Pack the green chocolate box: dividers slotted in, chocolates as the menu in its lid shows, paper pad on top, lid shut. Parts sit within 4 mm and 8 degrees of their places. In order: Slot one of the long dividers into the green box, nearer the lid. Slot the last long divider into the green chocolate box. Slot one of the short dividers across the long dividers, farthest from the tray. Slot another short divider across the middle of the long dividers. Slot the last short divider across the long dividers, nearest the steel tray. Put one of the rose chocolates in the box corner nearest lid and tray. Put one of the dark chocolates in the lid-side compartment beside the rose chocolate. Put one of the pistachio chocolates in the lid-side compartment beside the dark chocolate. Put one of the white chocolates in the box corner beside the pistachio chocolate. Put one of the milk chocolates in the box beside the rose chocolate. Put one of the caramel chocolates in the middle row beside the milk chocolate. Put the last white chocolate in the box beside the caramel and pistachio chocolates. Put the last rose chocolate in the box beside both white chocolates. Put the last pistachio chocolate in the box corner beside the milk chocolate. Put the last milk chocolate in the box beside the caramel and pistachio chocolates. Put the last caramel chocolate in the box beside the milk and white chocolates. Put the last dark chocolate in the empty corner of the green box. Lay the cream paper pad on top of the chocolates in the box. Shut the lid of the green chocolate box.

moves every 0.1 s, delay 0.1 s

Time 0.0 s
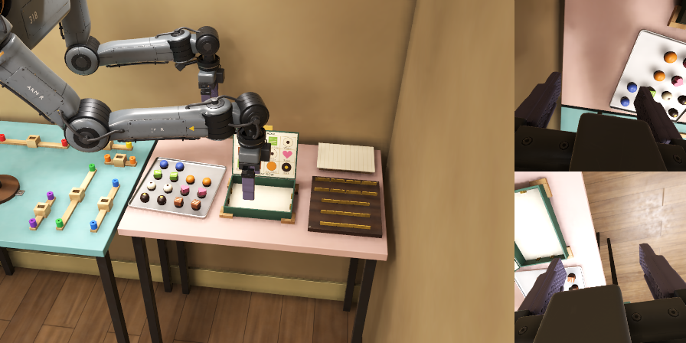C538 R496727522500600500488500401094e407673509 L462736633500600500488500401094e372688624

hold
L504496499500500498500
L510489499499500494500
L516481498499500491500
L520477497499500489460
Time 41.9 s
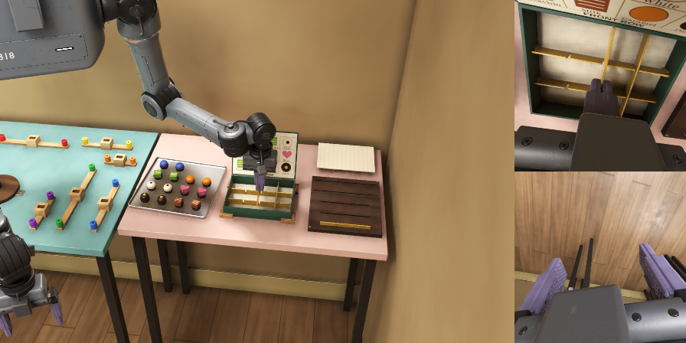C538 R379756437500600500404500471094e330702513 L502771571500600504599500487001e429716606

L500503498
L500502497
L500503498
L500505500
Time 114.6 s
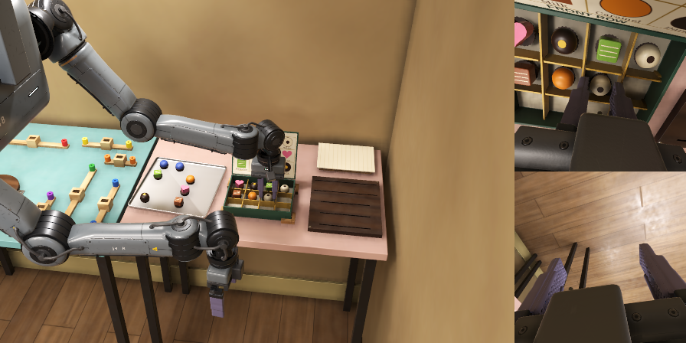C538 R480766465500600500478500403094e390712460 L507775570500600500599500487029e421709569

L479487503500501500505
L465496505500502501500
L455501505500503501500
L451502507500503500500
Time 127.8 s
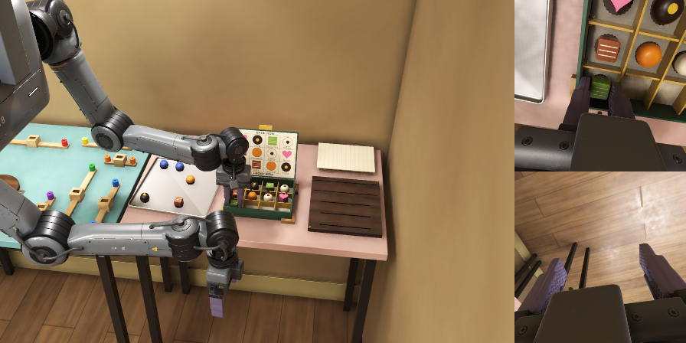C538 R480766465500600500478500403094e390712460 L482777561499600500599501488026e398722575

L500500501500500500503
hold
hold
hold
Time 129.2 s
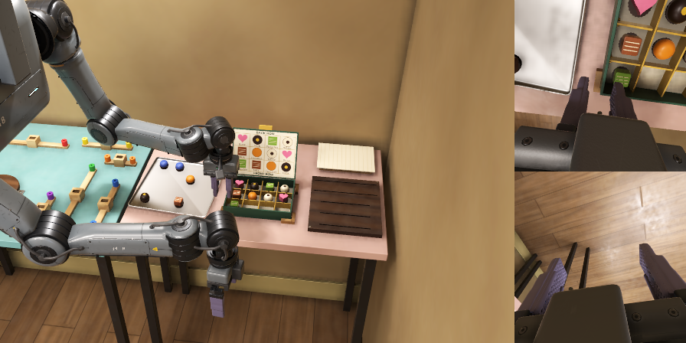C538 R481766465500600500478500403094e390712460 L472769562500600500599500484030e392724585

L451503504500504501500
L452502504500504501500e463499525
L454502504500504500500e465497524
L463502504500504500500e471496518
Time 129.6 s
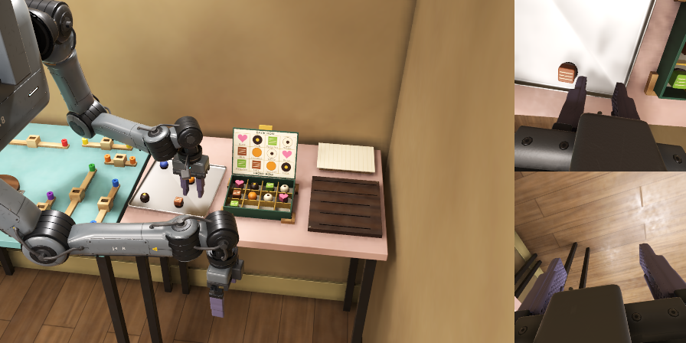C538 R481766465500600500478500403094e390712460 L450770564500600500598500478034e375725596

L474502502e480497511
L488501500e490498505
L497500500e498500501
Le501500500
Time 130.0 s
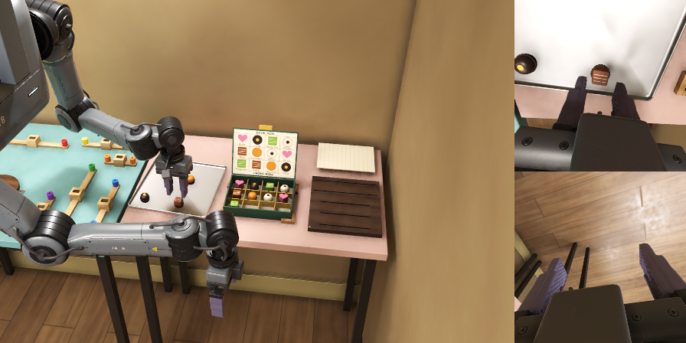C538 R480766465500600500478500403094e390712460 L441771564500600500597500475034e365724602

hold
L500502500
L500509501
L500515501500498500500
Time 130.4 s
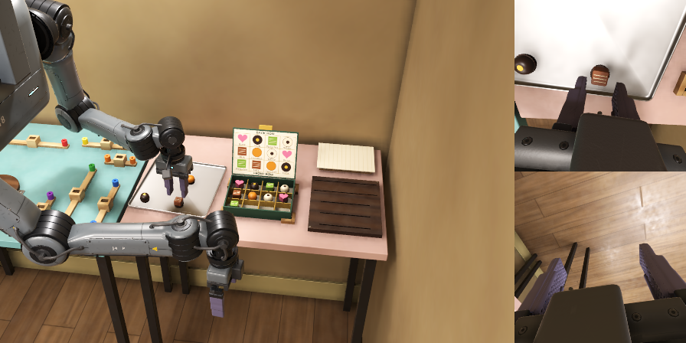C538 R480766465500600500478500403094e390712460 L441771564500600500597500475034e365724602

L500517500
L500515500
L500509500
hold
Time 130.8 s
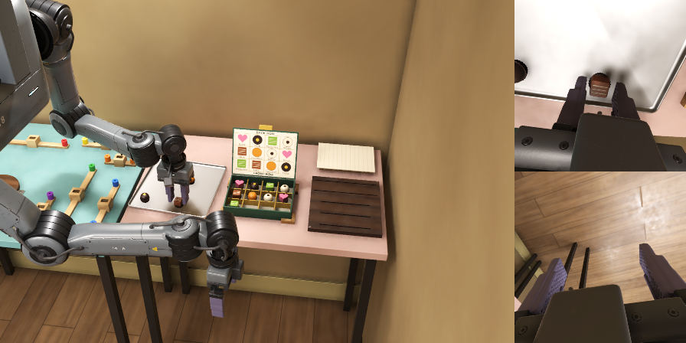C538 R480766465500600500478500403094e390712460 L441778564500600500597500477034e363725596

L500500501500500500500
L500499501500500500497
L500500500
hold
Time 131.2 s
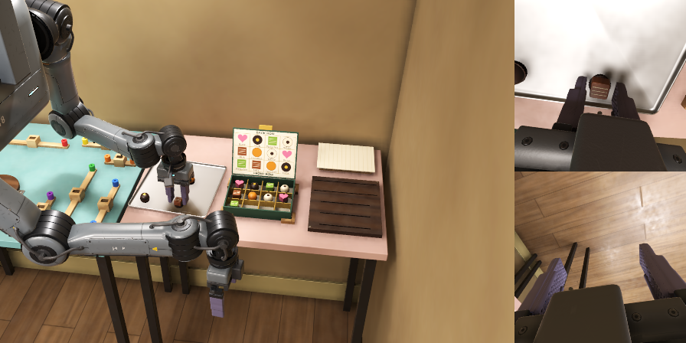C538 R480766465500600500478500403094e390712460 L441778565500600500597500477034e362725595

hold
L500500500500500500497
hold
L500500500500500500497
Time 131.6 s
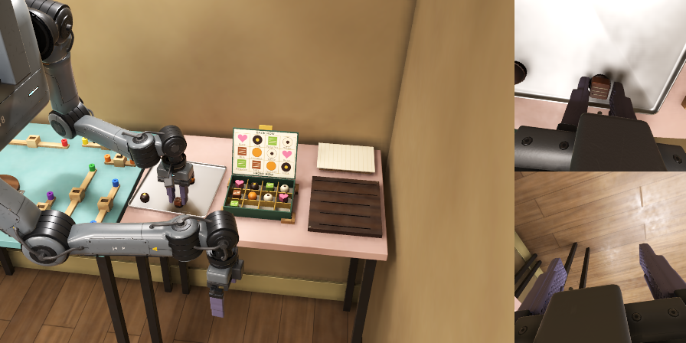C538 R480766465500600500478500403094e390712460 L441778565500600500597500477028e362725595

hold
hold
hold
L502487500
L506474500
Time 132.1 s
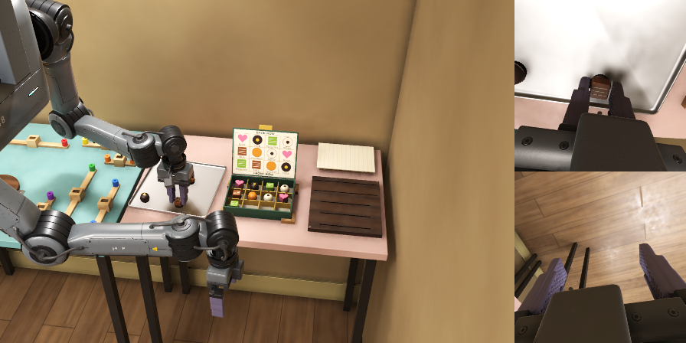C538 R480766465500600500478500403094e390712460 L441778564500600500597500477027e362725595

L516474500500499500500
L526482497
L537490494499498500500
L545496494500497500500
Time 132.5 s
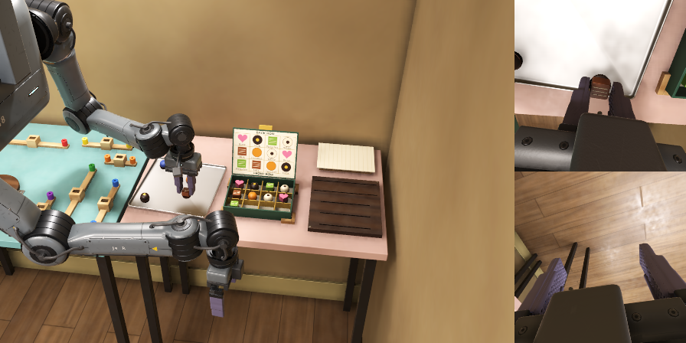C538 R480766465500600500478500403094e390712460 L449768564500600500598500478027e371724600

L549499495500497500500
L550500495500497500500
L549500495500497500500
L548500495500497499500
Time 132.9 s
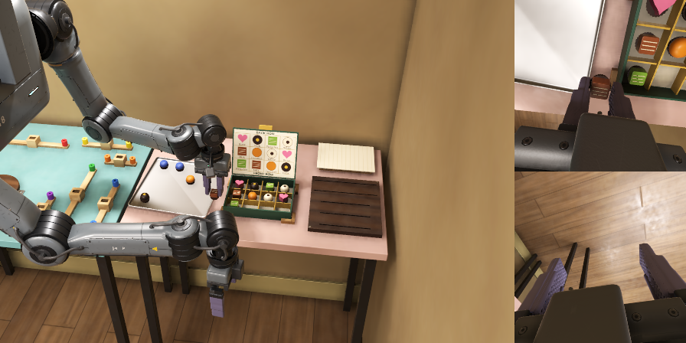C538 R480766465500600500478500403094e390712460 L471768562499600500599501483027e388724589

L547500495500497499500
L544502495500497500500
L534510497
L521517498500499499500
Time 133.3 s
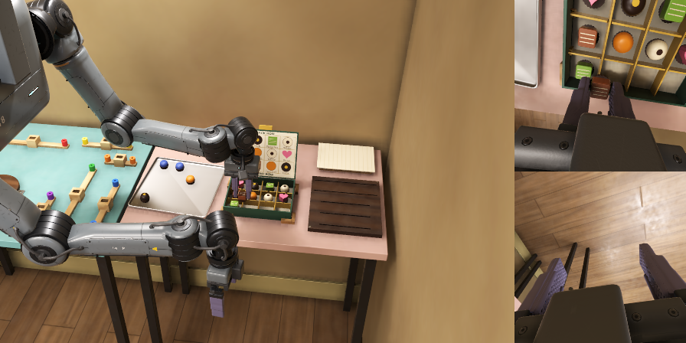C538 R481766465500600500478500403094e390712460 L491768560499600500599501487027e405719577

L508522499
L501521500
L499513500
hold
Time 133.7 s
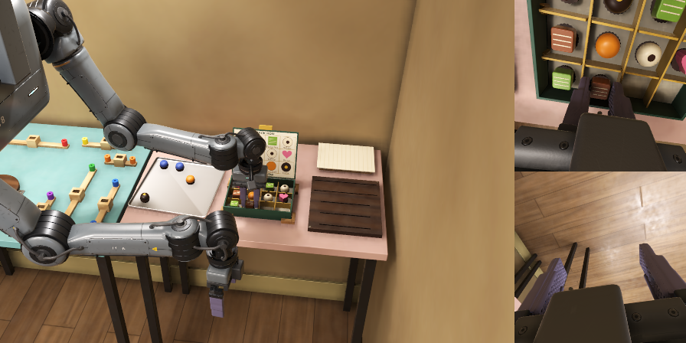C538 R480766465500600500478500403094e390712460 L494777559500600500599500488027e409717569

hold
hold
L500500500500500500503
hold
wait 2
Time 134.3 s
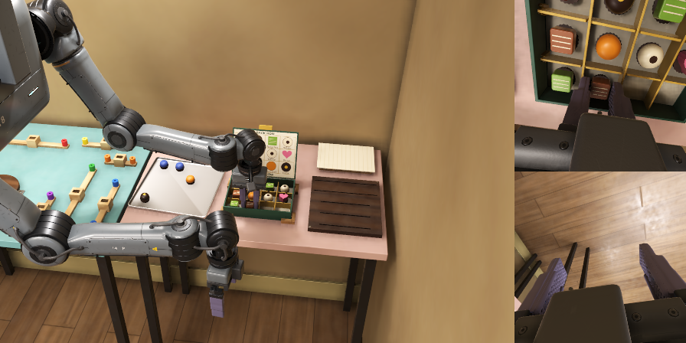C538 R480766465500600500478500403094e390712460 L494777559500600500599500488030e408717569

hold
hold
L500487501
L497476503
L490479509
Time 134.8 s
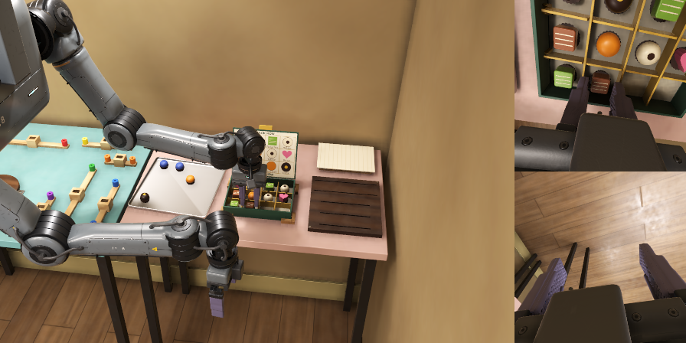C538 R480766465500600500478500403094e390712460 L494773559500600500599500488030e409717570

L479488514500500500505
L467496521
L460501527
L457503531
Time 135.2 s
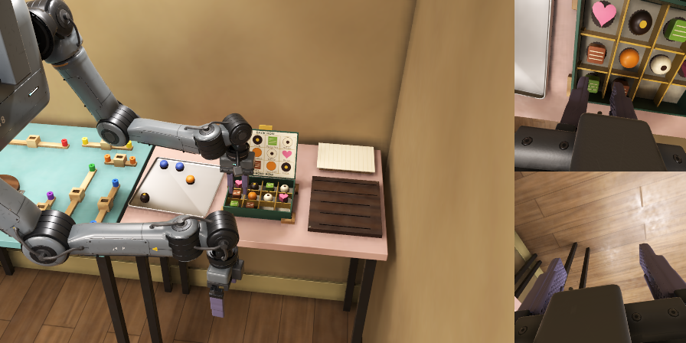C538 R481766465500600500478500403094e390712460 L483769567501600500599499488030e401721580

L457503531
L457502530
L457502530e461503524
L457502529
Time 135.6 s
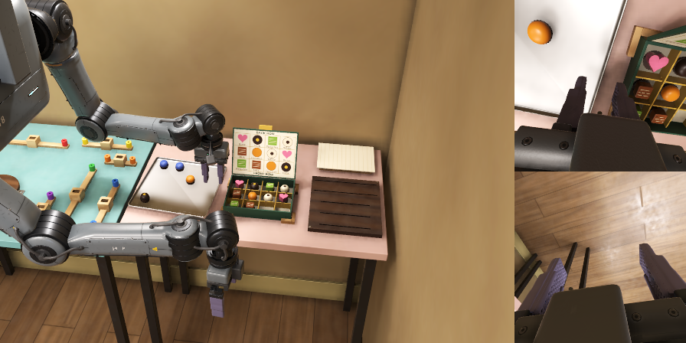C538 R480766465500600500478500403094e390712460 L464770580501600500599499488035e383725591

L460502528
L469502522
L479502514
L490501507
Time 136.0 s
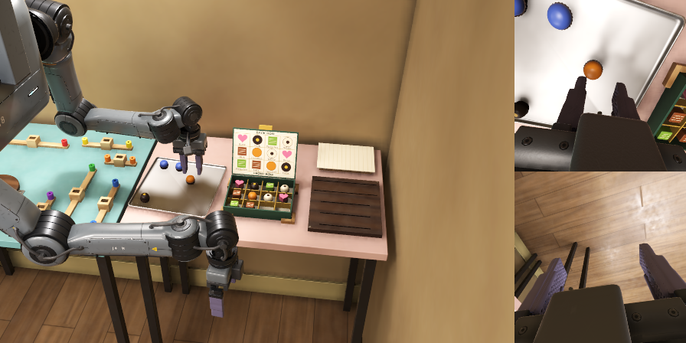C538 R480766465500600500478500403094e390712460 L448770591501600500599499488035e366725598

hold
hold
hold
L500508500
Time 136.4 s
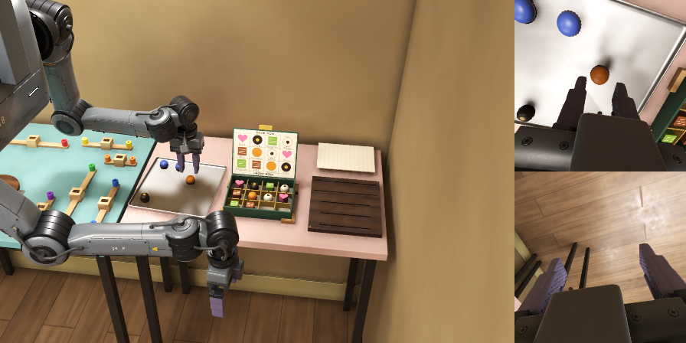C538 R481766465500600500478500403094e390712460 L447771592500600500599500488035e363725598

L500516500
L500518499
L500515500
L500508501
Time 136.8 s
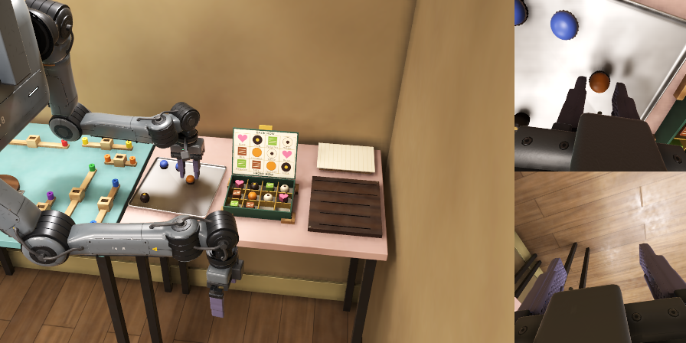C538 R480766465500600500478500403094e390712460 L447777592500600500599500488035e363726593

L500502501
L500500500
L500500500500500500497
L500500500500500500496
hold
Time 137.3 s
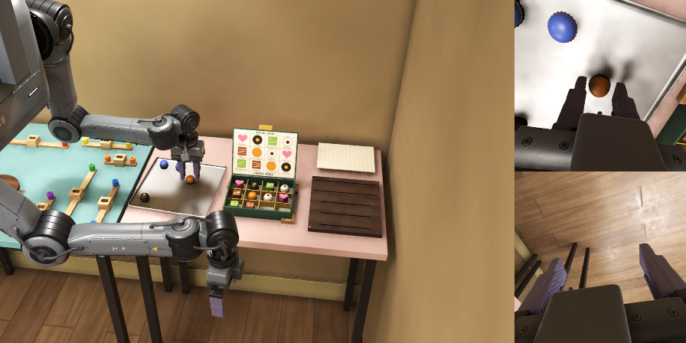C538 R480766465500600500478500403094e390712460 L447778592500600500599500488035e363726591

hold
hold
L500500500500500500497
hold
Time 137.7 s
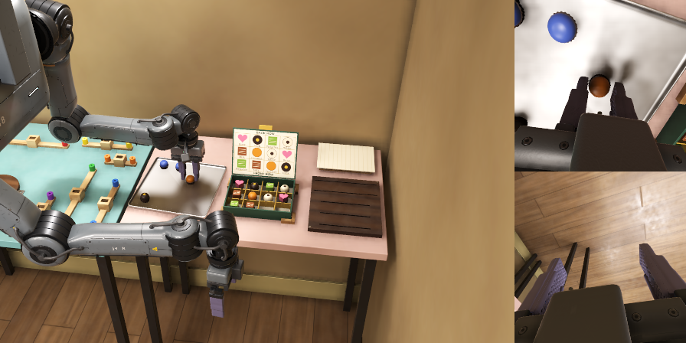C538 R480766465500600500478500403094e390712460 L447778592500600500599500488028e363726591

L500500500500500500497
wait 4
L501486499
L505474497
L515475493
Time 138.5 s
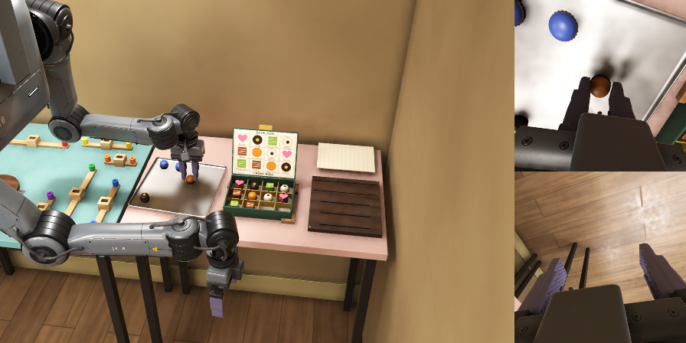C538 R480766465500600500478500403094e390712460 L447776592500600500599500488026e363726593

L525482486
L535490479
L541497476
L544500474
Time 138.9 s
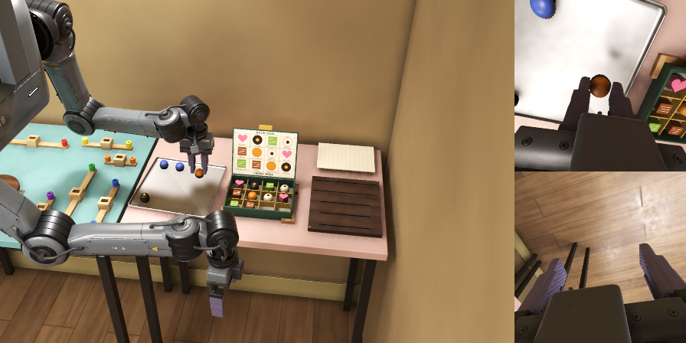C538 R480766465500600500478500403094e390712460 L457768586500600500599500488026e374725598

L545500473
L544499474
L544499474
L544500475
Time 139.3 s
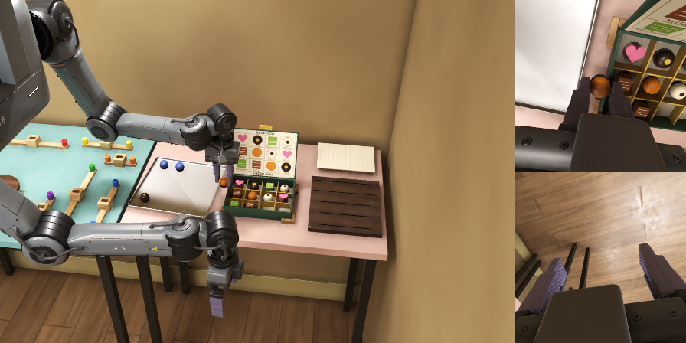C538 R481766465500600500478500403094e390712460 L477768575500600500599500488026e393723588

L544500474
L543500474
L541501476
L531509483
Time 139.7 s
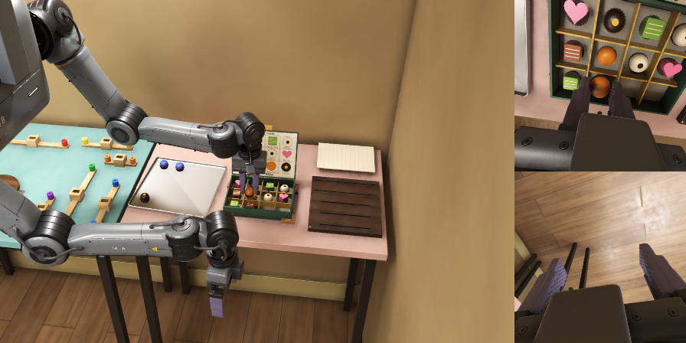C538 R480766465500600500478500403094e390712460 L496768564500600500599500488026e411716575

L520517489
L508522495
L502522499
L500514501
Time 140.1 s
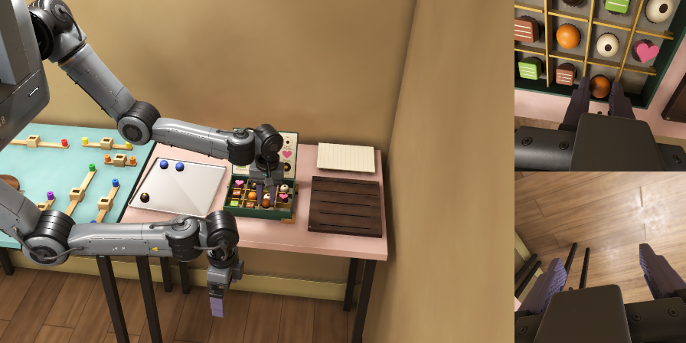C538 R481766465500600500478500403094e390712460 L506774558500600500599500488026e420709565

hold
L500500500
hold
hold
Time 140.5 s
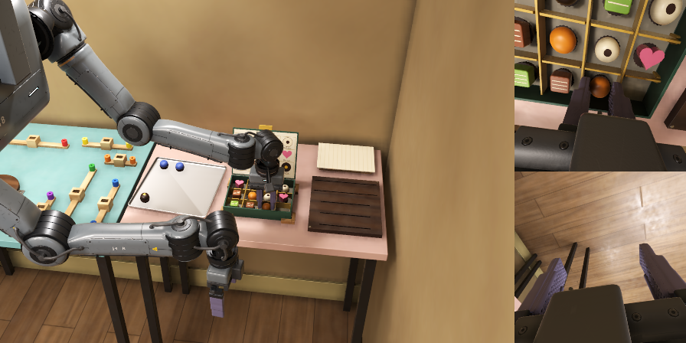C538 R481766465500600500478500403094e390712460 L506777558500600500599500488026e420709564

hold
L500500500500500500503
hold
hold
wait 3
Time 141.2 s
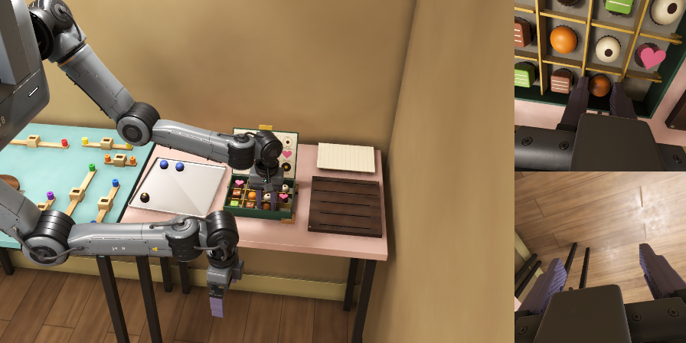C538 R480766465500600500478500403094e390712460 L506777558500600500599500488029e420709564

L499487500
L496475501
L487478503
L475488504500500501505
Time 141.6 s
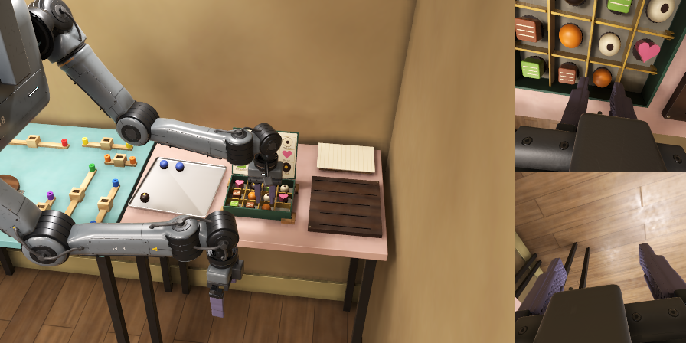C538 R481766465500600500478500403094e390712460 L505771559501600500599499488029e419710566

L461496505500500501500
L451500507
L446502508
L446503508
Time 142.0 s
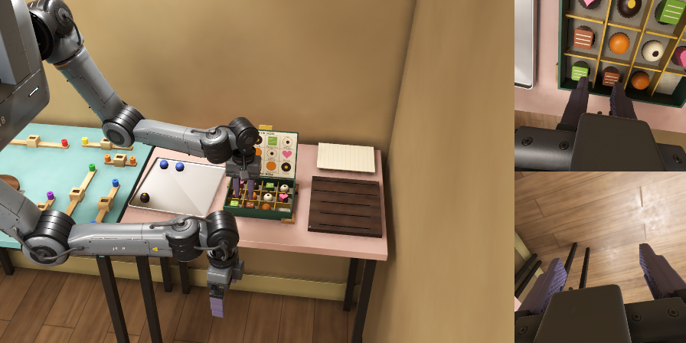C538 R480766465500600500478500403094e390712460 L487769561500600500599500488029e406719576

L447502507
L447502507
L447502508
L447502508
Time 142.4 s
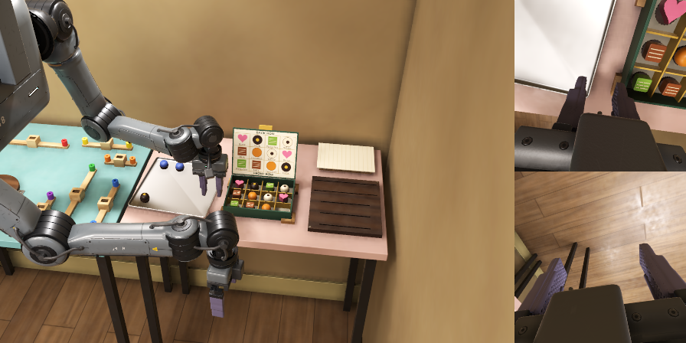C538 R480766465500600500478500403094e390712460 L463769564500600500599500488034e387725590

L447501508
L447501508
L447502508e461491528
L448502507
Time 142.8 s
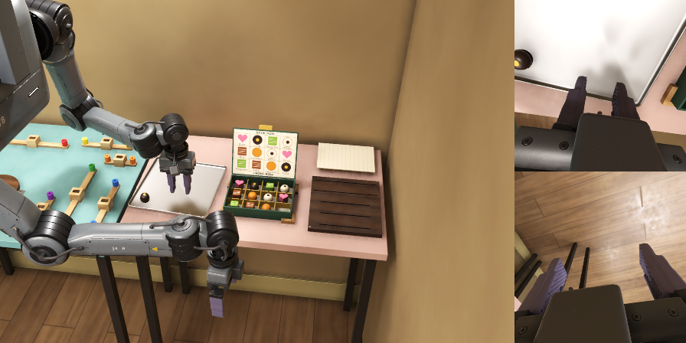C538 R480766465500600500478500403094e390712460 L440770567500600500599500488034e368724603

L449501507
L452501506
L465501505
L478501503
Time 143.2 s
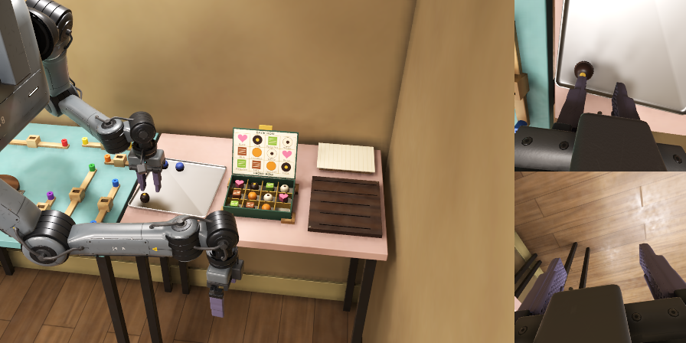C538 R480766465500600500478500403094e390712460 L418770570500600500599500488034e351718613

L491501501
hold
L500500500
hold
L500501500
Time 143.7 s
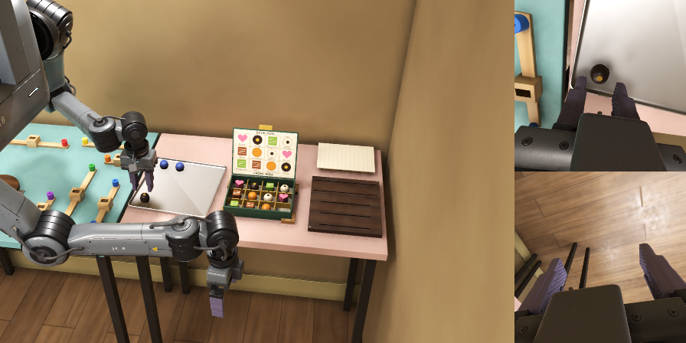C538 R481766465500600500478500403094e390712460 L415771570500600500599500488034e346715615

L500508501
L500516501
L499518500
L499515500
